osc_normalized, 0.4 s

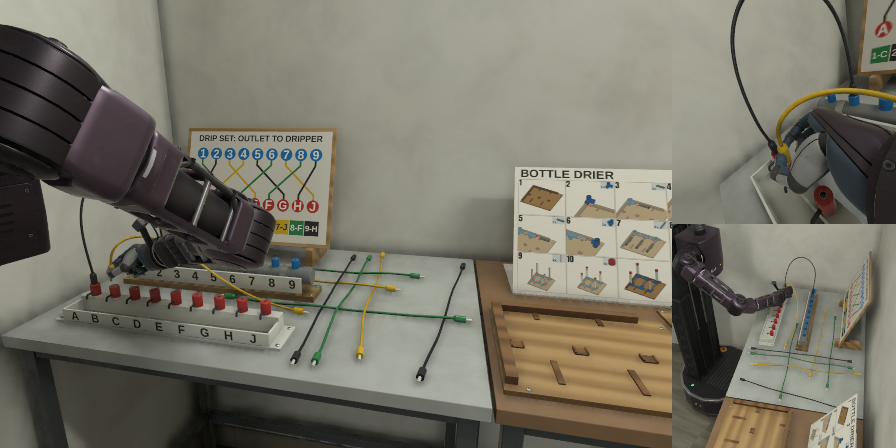R 371 272 93, -65 59 -47, 67 74 0, 3, tips 14 28 90, 15 48 91, 5 38 53, -9 36 47, -18 35 43. Base. Camera -112 -548 420, 83 48 -27, 50 -87 -1

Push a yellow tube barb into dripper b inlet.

[0.018, 0.005, -0.036, -0.092, -0.184, 0.000, 1.00, 0.000, 0.000, 0.000, 0.000, 0.000, 0.000, 0.000, 0.000, 0.000, 0.000, 0.000, 0.000, 0.000, 0.000, 0.000, 0.000, 0.000, 0.000]
